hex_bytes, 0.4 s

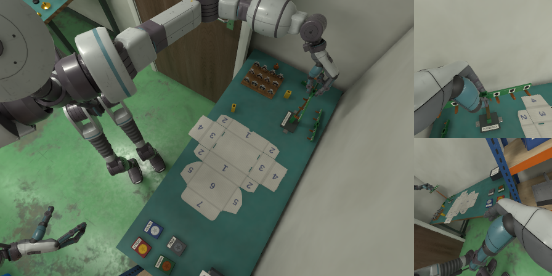R -571 1007 21, 31 44 84, 86 24 -44, 119, tips 21 -14 152, 30 130 154, 6 130 155. L 451 882 531, -17 90 -39, -90 1 43, 3, tips 22 -41 153, 24 -73 155, 9 -56 78. Base. Camera 1183, 0 94 34, 100 0 0

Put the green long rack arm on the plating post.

8008008008008008000008008008008008008008008008007DF7F28C97FB7FC815FF4800800800800800800800800800800800800
